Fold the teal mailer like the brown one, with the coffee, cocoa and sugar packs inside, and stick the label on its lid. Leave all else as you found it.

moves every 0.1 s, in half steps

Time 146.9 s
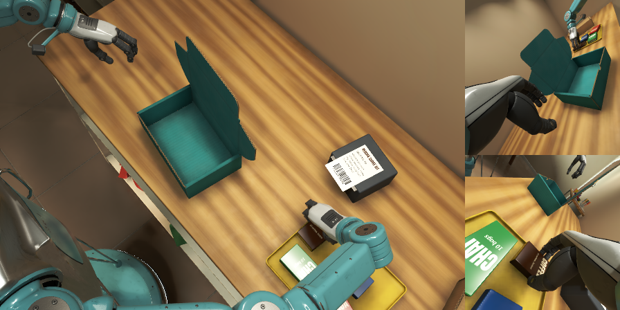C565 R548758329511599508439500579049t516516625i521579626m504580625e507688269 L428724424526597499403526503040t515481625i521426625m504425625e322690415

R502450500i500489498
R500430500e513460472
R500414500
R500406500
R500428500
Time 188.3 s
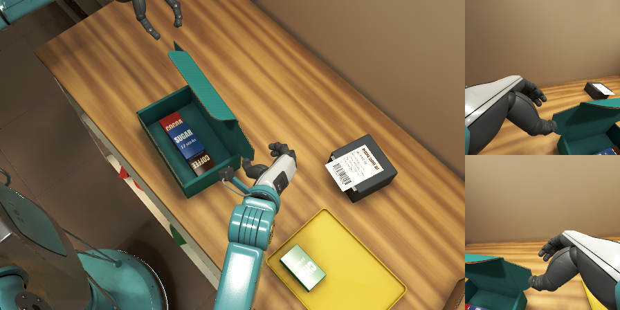C565 R511713353467567567589500545045t515516624i521577625m504577625e484695241 L457713437546567442422499438045t515483625i521423625m504424625e357683409

R487522519t501506500i500496500m500495500 L513522481t500493500i500505500m500505500e500506494
R485528525i500496500m500495500 L514528477i500505500
R485526525t500504500i500496500m500495500 L515528475500498498500t500495500i500505500m500505500
R485526525t500504500i500496500m500495500 L515526475t500495500i500505500m500505500
R486524523i500496500m500495500 L514524479i500505500m500505500
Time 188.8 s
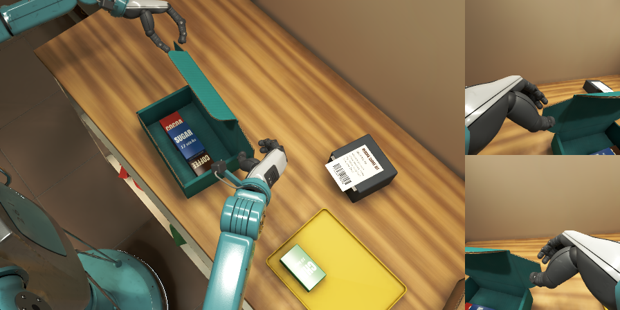C565 R507720360466567567589500545030t515524624i521570625m504568626e480699247 L461720431547567442422500437027t515474625i521432625m504432625e358686407

R490516516t500504500i500496500m500495500 L510516486t500495500i500505500m500505500
R497506505t500504500i500496500m500495500 Lt500495500i500505500m500505500
Rt500504500i500496500m500494500 Lt500495500i500505500m500505500
Rt500504500i500496500m500494500 Lt500495500i500505500m500505500
Rt500504500i500496500m500494500 Lt500495500i500505500m500505500
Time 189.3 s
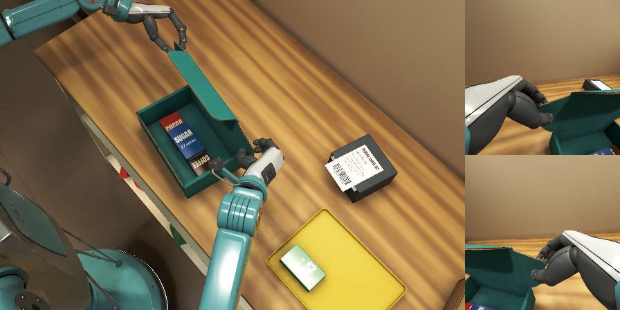C565 R506721361467567567589500545017t516529624i521564625m504560626e479701249 L462721430547567442422500437013t515467625i521439626m504439625e358687406

Rt500504500i500496500m500494499 Lt500495500i500505500m500505500
Rt499504500i500496500m500494499 Lt500495500i500505500m500505500
Rt499504500i500496500m500495500 Lt500495500i500506500m500505500
Rt500505500i500496500m500495500 Lt500495500i500506500m500505500
R498500500500502500500t500505500i500496500 L500500500500498500500m500501500
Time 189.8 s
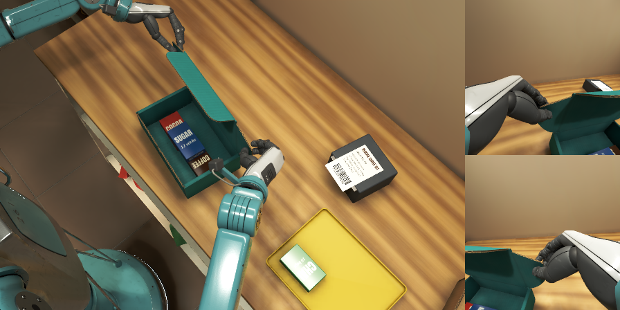C565 R506721361467567567589500545005t515535624i521559625m504553626e479701249 L462721430547567442422500437001t515462625i521446626m504445626e358687406

R496500499500514500500t500505500i500496500m500499500 L496502499500486502500t501488496i499507497m501504498
R492500498500526500500t500499500i500496500 L495502497500474502500t502477489i499513493m501507495
R490500498500532500500i500495500 L491502494500468500500t504469484i498518490m501511494
R490502498500534500500t500499499i500495500m500499499 L494500492500466498500t504471485
R493502496500534500500t501514496i499495497m500495497 L494500492500466500500t504471486i497518491m500512494
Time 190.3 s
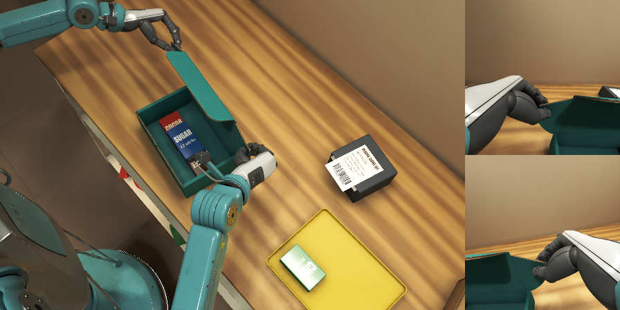C565 R505721361484567573598500522002t515535624i521551625m504553626e469708252 L461721429559567456440500420000t515459624i522448625m505445626e350689406

R491500496500534500500t503525491i499489494m500491496e448530526 L494500490498466500500m500513494
R490500498500536500500t504532486i498485491m501488494e447528532 L494500490498466500500
R488500497500536500500m501487493 L494500492500464500500
R488500499500536500500m501485492 L494500492500464500500
R486500499500534500500e460514535 L494500490500464500500
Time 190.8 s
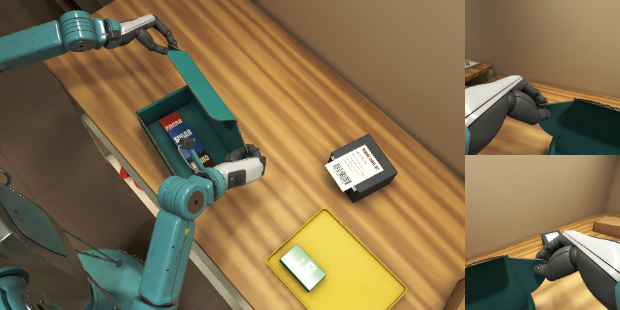C565 R503721360508567574599500489000t515540624i524550624m508554626e455716261 L459721427570567476468500405000t514459624i522449625m503444626e347699398

R486500499500534500500i495486493e478506530 L493500488500464500500
R485498500500534500500e486502530 L493500486500466500500t507472486m502515492
R481498501500532500500t505528487m495484491e490500533 L494500484498468500500
R479500501500530500500e494498532 L494502482498470500500
R474500504500526500500t506527487m495482490e499496531 L496502476500474500500
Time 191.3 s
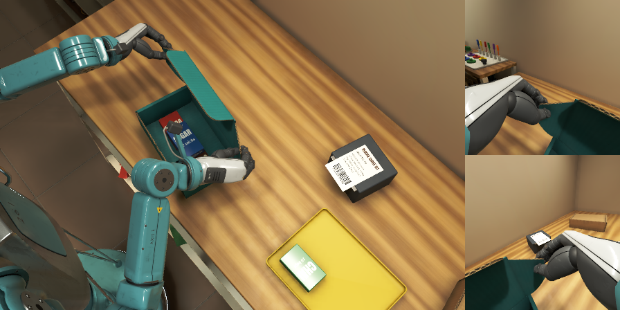C565 R500721359529567569592500461000t515540624i524550624m510555627e451716268 L457721424574567497496500400000t514458624i522448625m505443627e351707386

R471498507500520500500e505496528 L495500472500480502500
R468500511500512502500e509496523 L498498467500488502500
R467500517e501496521 L503500464e506508483
R468500521 L508500459498500500500e506506485
R469500525t506528487i495484492m499486492 L512500460e510506484
